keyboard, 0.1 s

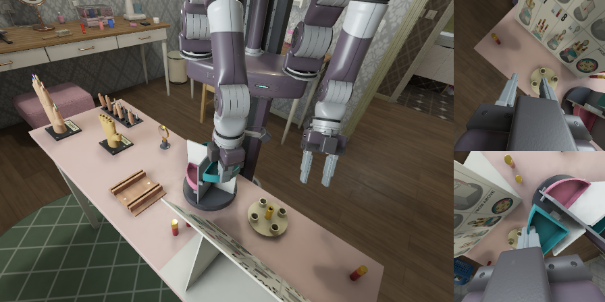R 33 441 401, 1 100 1, -35 0 94, 3. L 267 415 387, -6 86 -50, -99 0 12, 46. Base. Camera 618, 6 66 75, 100 -9 0

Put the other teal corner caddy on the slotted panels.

R> a2 f3 w4 x3
